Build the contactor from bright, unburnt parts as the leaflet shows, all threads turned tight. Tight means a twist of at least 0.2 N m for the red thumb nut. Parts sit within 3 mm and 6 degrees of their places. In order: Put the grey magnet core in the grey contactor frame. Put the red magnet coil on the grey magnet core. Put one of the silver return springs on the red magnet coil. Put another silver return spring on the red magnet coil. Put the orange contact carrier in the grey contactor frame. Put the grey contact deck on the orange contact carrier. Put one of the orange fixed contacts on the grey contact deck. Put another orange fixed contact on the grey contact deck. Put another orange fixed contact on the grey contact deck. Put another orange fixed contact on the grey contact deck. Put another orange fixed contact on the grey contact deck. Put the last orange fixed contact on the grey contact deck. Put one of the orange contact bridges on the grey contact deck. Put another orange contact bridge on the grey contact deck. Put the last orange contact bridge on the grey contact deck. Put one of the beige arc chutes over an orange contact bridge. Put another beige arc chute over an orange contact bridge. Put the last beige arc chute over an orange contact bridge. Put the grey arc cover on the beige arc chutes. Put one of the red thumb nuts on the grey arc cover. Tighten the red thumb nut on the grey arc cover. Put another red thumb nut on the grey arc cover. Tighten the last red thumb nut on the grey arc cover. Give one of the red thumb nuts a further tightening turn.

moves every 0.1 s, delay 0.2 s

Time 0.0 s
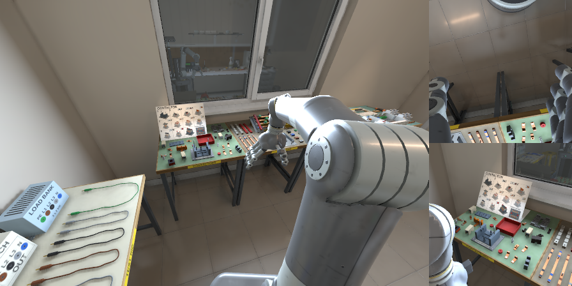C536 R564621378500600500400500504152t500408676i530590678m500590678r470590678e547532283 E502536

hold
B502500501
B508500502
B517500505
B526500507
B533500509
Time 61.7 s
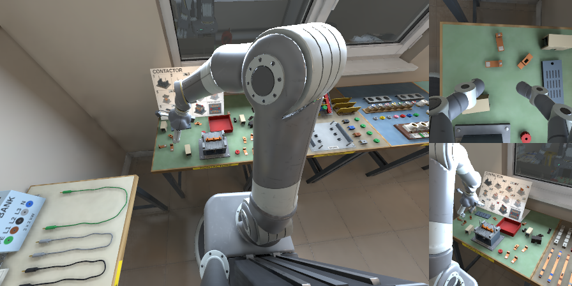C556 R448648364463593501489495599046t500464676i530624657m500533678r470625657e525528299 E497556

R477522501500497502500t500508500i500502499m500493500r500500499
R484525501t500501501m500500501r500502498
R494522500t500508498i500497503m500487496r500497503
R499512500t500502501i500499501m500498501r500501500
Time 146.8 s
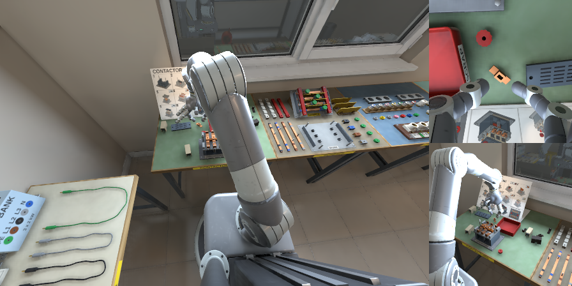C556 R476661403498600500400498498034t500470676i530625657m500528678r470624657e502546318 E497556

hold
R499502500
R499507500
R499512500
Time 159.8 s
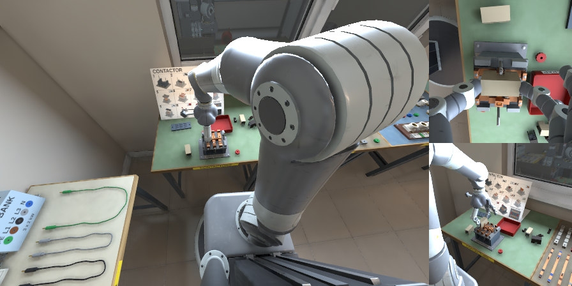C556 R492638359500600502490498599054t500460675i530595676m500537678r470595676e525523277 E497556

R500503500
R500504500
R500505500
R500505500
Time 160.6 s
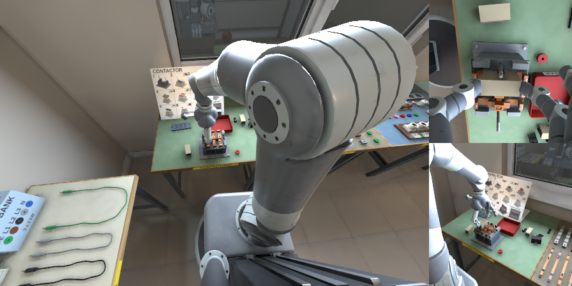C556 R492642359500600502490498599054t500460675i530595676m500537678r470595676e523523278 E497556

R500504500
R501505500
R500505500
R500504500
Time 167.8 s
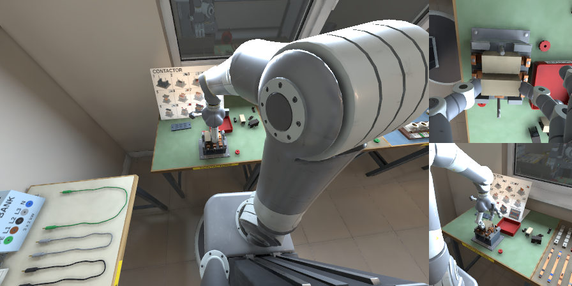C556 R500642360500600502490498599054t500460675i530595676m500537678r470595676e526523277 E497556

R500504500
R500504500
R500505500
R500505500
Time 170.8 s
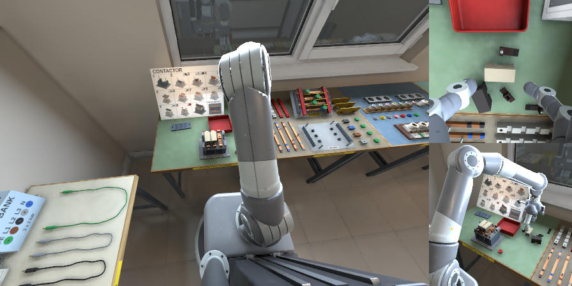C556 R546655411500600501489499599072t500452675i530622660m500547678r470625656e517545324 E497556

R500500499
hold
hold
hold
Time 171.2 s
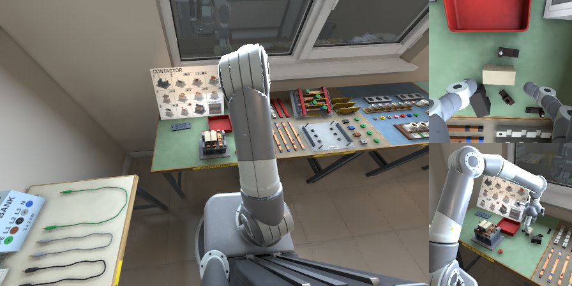C556 R546656411500600502490498599072t500452675i530622660m500547678r470625656e517545324 E497556

R500504500
R500509500e496504503
R500514500
R500515499t500504500i500503497m500496500
R500514499t500512500m500488500
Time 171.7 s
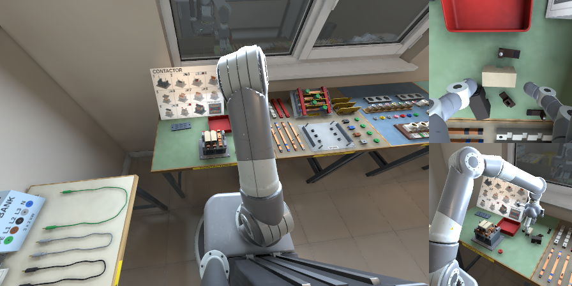C556 R546660411500600502490498599072t500452675i530622660m500547678r470625656e516547326 E497556

R500512500
Rt500502500i500503497m500497500r500499501
R500501500t500506499i500501499m500491498r500495504
Rt500512498i500498502m500480495r500493506
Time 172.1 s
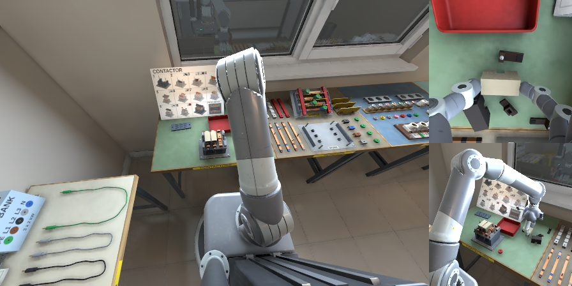C556 R546664410500600501490499599057t500459676i530621660m500539678r470625656e516548327 E497556

R500501500t500516497i500494505m500474493r500493506
Ri500492506r500492506
Rt500519496i500492506m500473493r500492506
Ri500494504r500492506
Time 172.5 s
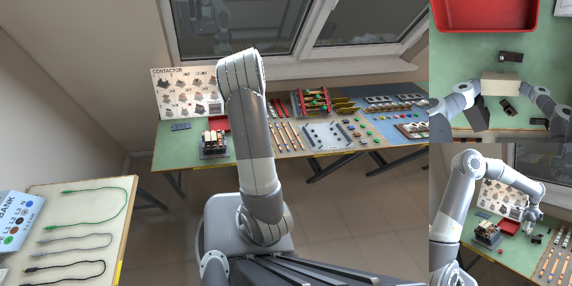C556 R546664410500600502490498599054t500460676i530615665m500537677r470617663e516548328 E497556

Ri500495504r500492505
R500499500t500518496i500495503r500492505
R500494500i500495503r500492505
R500487500r500492505
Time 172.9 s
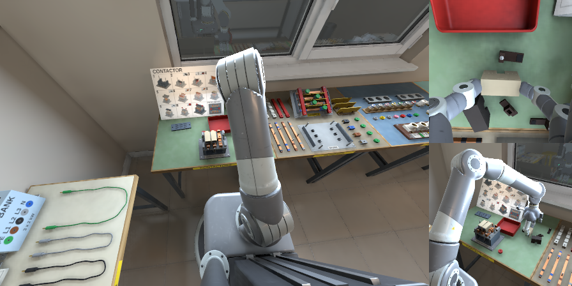C556 R546664410500600502490498599054t500461676i530608670m500538678r470607670e516548327 E497556

R498475498i500496502r500492504
R496465495
R491458488i500496502
R486458481i500496502r500497501
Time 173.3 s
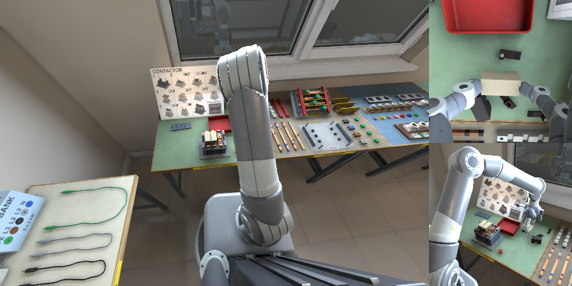C556 R545654409500600502490498599054t500461676i530603673m500538678r470598675e517544322 E497556

R480463474e497478465
R476469469e497479462
R473475465i500497501
R473479463
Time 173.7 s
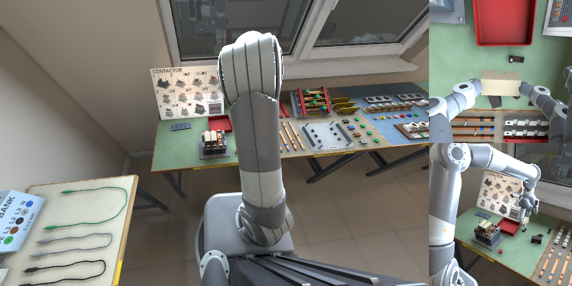C556 R536638399500600503490497599054t500461676i530599675m500538678r470595676e516534306 E497556

R472480462
R471480462i500497501
R471481462
R471483462
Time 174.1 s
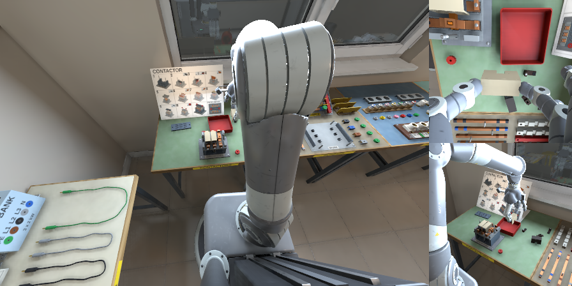C556 R524628382500600503490497599054t500461676i530596676m500538678r470595676e522525287 E497556

R471491461
R472501462
R478519471
R486533483
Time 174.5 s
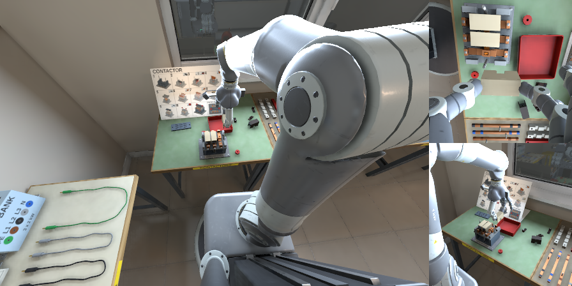C556 R511624366500600503490497599054t500461676i530595676m500538678r470595676e534522274 E497556

R493533493
R498523497
R501511499
R501504500
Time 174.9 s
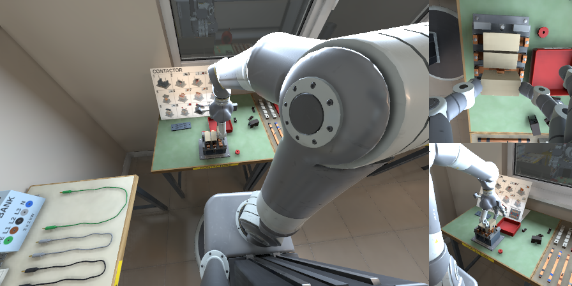C556 R507637361500600502490498599054t500461676i530595676m500538678r470595676e531522275 E497556

hold
R500499500
hold
hold
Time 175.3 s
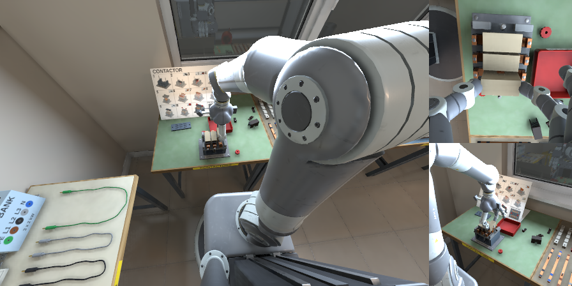C556 R508638361500600502490498599054t500461676i530595676m500538678r470595676e530522276 E497556

R500500500500501500500
R500501499
R501502499
R500503500
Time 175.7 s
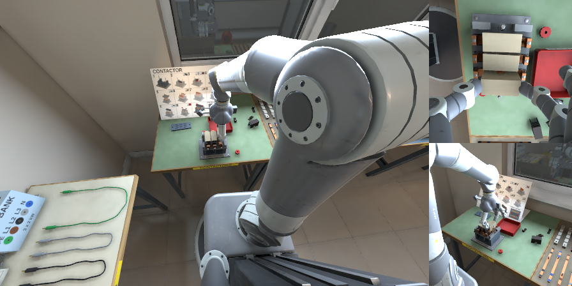C556 R508638361500600502491498600054t500461676i530595676m500538678r470595676e530522276 E497556

R500504500
R500505500
R500505500
R500504500
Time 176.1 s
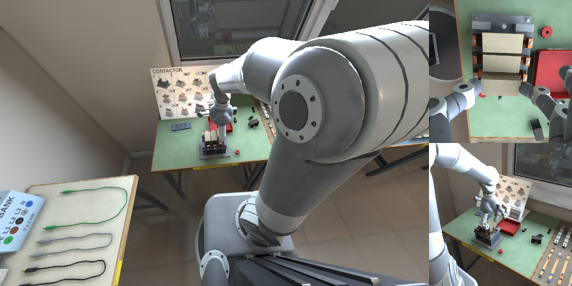C556 R508640361500600502491498600054t500461676i530595676m500538678r470595676e529522276 E497556

R501504500
R501505500
R500505500
R499504500
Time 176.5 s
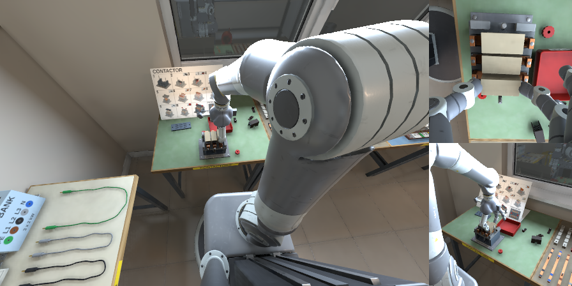C556 R508642361500600502491498600054t500461676i530595676m500538678r470595676e528522277 E497556

R500504499
R500504500
R500503500
hold
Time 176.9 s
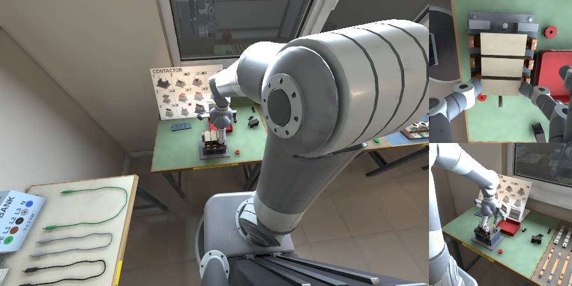C556 R508644361500600502491498600054t500461676i530595676m500538678r470595676e527523278 E497556

hold
Rt500513497m500479495
R500499500t500505499m500493499
Rt500499500m500501500
R500497500t500498500m500502500
R500490500t500497500m500503500
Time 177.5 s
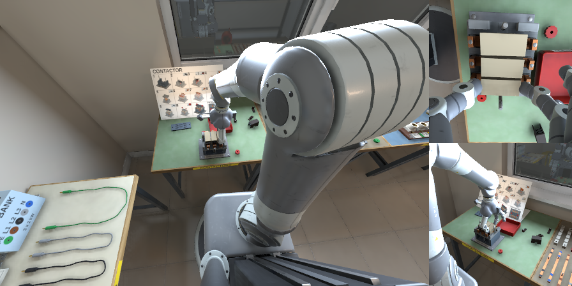C556 R508645360500600502491498600056t500460676i530595676m500539678r470595676e527523278 E497556

R500481500t500496500m500503500
R500477500t500496500i500506497r500505497
R501479500i500516491r500516492
R500488500i500517491r500517491
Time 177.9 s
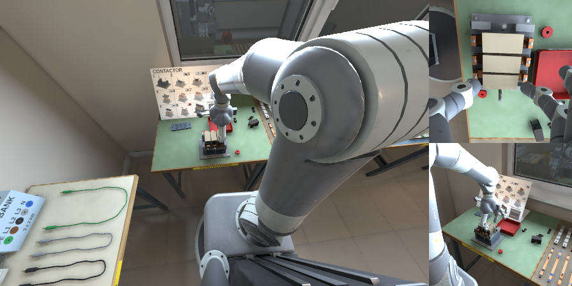C556 R507637361499600502490498600063t500456676i530595676m500542678r470596676e531522275 E497556

Ri500516490m500501500r500520487
Ri500514491r500514490
Ri500512491r500511491
R501500500i500509493r500506495
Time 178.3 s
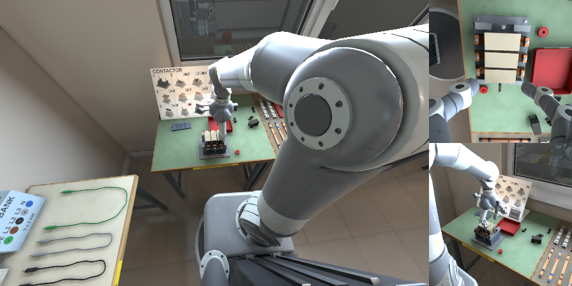C556 R508634360500600502491498600065t500455676i530615664m500543678r470618663e533522274 E497556

Rt500492503m500507502r500503497
Rt500477505m500522504
Rt500463503i500501499m500537502r500501499
Rt500461498m500537498r500501499
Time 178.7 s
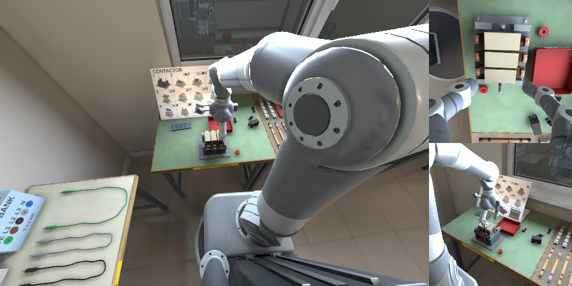C556 R508634361500600502491498600080t500447678i530624657m500551680r470623658e532522274 E497556

Rt500474497m500527496
Rt500487497
Rt500492497
hold
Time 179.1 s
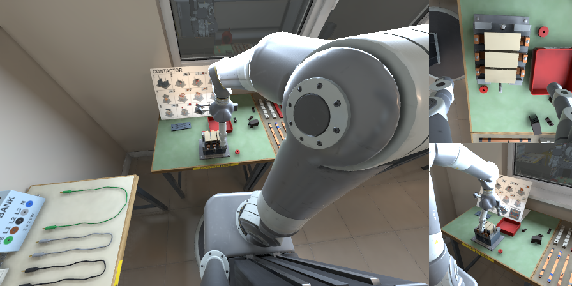C556 R508634361500600502491498600152t500411678i530625657m500589679r470624657e532522274 E497556

R499499501t500501499m500497500
R492497505t500503501i500499501m500493502r500499501
R484496510500501500500t500502500i500500499m500497500r500501500
R475499516500504500500t500503499i500500499m500497499
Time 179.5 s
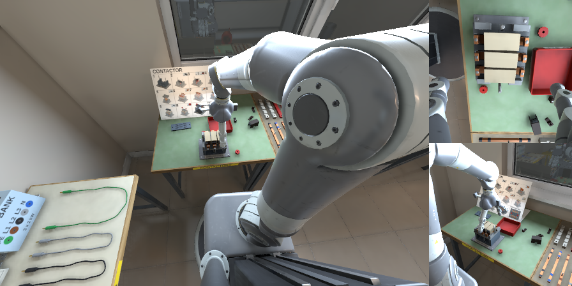C556 R506634362500600502491498600152t500410677i530625657m500587679r470624657e531522275 E497556

R471504519500508500500t500503499i500501499m500498499
R474505518500518500500t500503499m500497499e468507515
R478505514500528500500t500507500m500496500
R480504512500533500500t500504500m500495500
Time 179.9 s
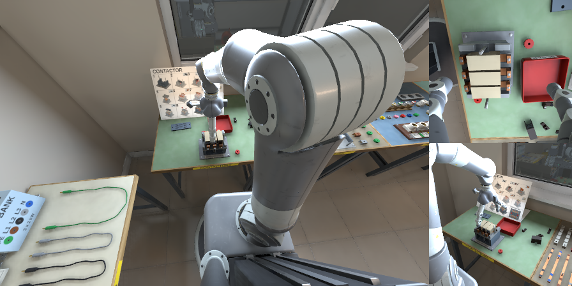C556 R495635369500600501506499600146t500414676i530625656m500583678r470623658e519524281 E497556

R481504513500535500500t500507500m500492500
R481505513501534501500t500508500m500496500
R481505512501534501500t500509500m500493500
R481504512500534500500t500508500
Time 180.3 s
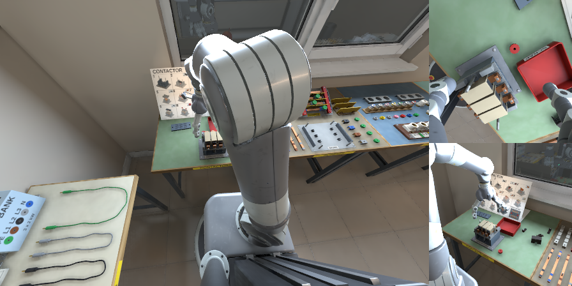C556 R486637375501600501556499583130t500422676i530625656m500575678r470623658e508528286 E497556

R480505512500534500500t500507500m500492500
R481505513501535500500t500506500m500496500e473515506
R481504512501535501500t500506500m500492500e472516505
R481505512500534501500t500506500m500496500
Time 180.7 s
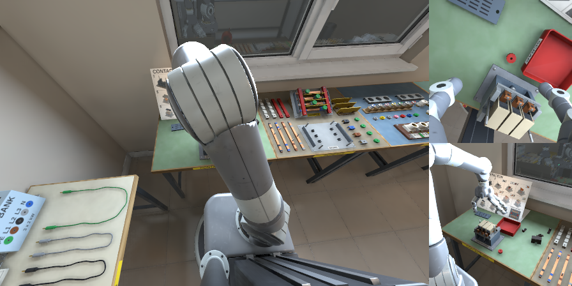C556 R478639380501600500591499542115t500430677i530625656m500568678r470623658e496534290 E497556

R481505513500534500500t500507500m500492500
R481505513500534500500t500507499m500495500
R481505512501534500500t500507499m500492500
R481505512501534500500t500507500m500495500
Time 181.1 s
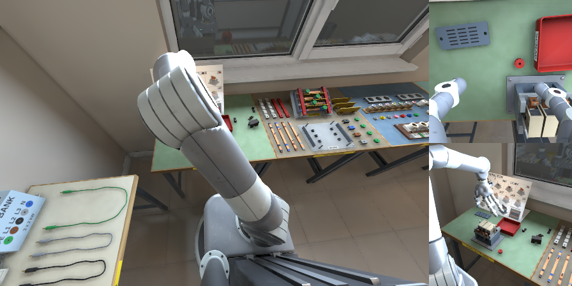C556 R469641386501600499599499489101t500437676i530625656m500561678r470623658e484543293 E497556

R481505513500534501500t500506500m500492500
R482506513500534501500t500507500m500495500
R483508512501534500500t500507500m500492500
R482509511501534500500t500507500m500495500
